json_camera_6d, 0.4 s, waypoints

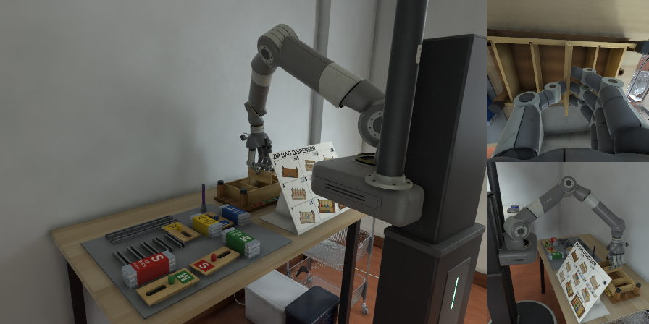R 74 32 1391, 8 94 32, 73 -27 62, 0, tips 0 -13 175, 30 10 178, 0 11 177, -30 10 178. Base. Camera 493, 2 -97 -24
{"arm": {"position": [0.074, 0.032, 1.391], "rotation": [-0.677, -0.189, 0.711, 0.732, -0.272, 0.624], "gripper": 0.000, "thumb": [0.000, -0.013, 0.175], "index": [0.030, 0.010, 0.178], "middle": [0.000, 0.011, 0.177], "ring": [-0.030, 0.010, 0.178]}, "base": [0.000, 0.000, 0.000]}

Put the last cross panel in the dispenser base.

{"arm": {"position": [0.074, 0.040, 1.394], "rotation": [-0.677, -0.189, 0.711, 0.732, -0.273, 0.624], "gripper": 0.000, "thumb": [0.000, 0.009, 0.164], "index": [0.030, -0.002, 0.173], "middle": [0.000, 0.001, 0.174], "ring": [-0.030, -0.002, 0.172]}, "base": [0.000, 0.000, 0.000]}
